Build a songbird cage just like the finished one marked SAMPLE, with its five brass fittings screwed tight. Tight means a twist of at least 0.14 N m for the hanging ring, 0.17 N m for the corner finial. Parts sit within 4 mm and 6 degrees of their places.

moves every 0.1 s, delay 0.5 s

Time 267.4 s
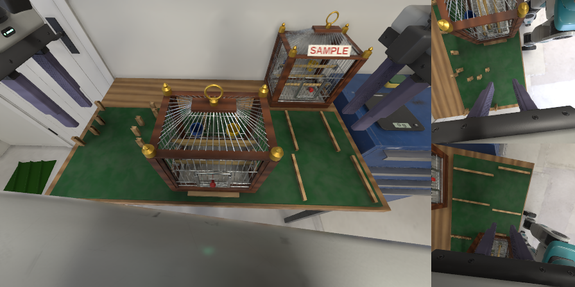C558 R575566303500600500500500400034e623500245 L425567307501600500494500400048e370521260 E507557

hold
hold
hold
hold
hold
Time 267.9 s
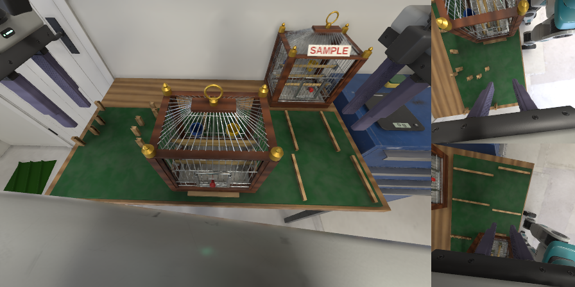C558 R575566303500600500500500400034e623499245 L424567307500600500494500400048e370521260 E507557

hold
hold
hold
hold
hold
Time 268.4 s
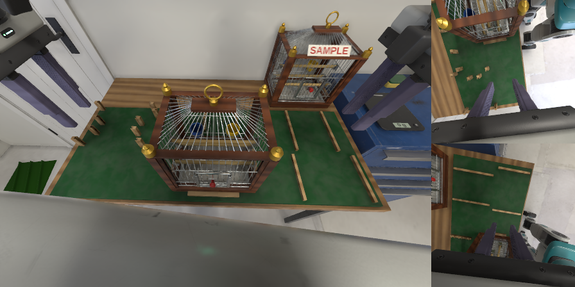C558 R575566303500600500500500400034e623499245 L424567307500600500494500400048e370521260 E507557

hold
hold
hold
hold
hold
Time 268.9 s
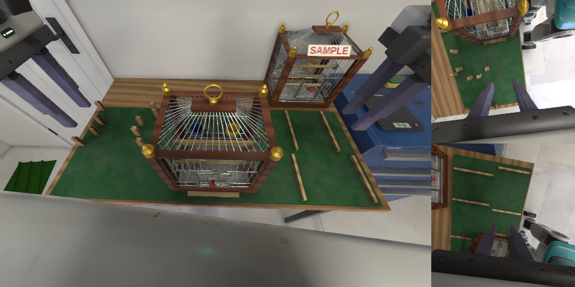C558 R575566303500600500500500400034e623499245 L424567307500600500494500400048e370521260 E507557

done
